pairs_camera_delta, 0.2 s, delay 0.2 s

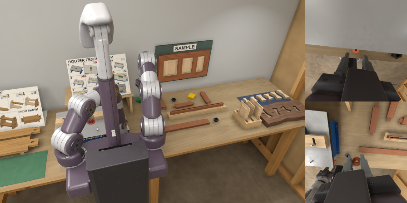R -60 -47 1513, -2 80 61, 85 -30 42, 26. L -184 300 1429, -1 80 60, 98 -11 16, 42. Base. Camera 1173, 1 -80 -60

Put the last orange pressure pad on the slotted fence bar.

R: position x=+0 y=+0 z=+0 rotation rx=+0.0 ry=+0.0 rz=+0.0 grip=-26 | L: position x=-2 y=+37 z=+29 rotation rx=+0.5 ry=+0.1 rz=+0.0 | base forward=+0 left=+0 turn_left=+0.0
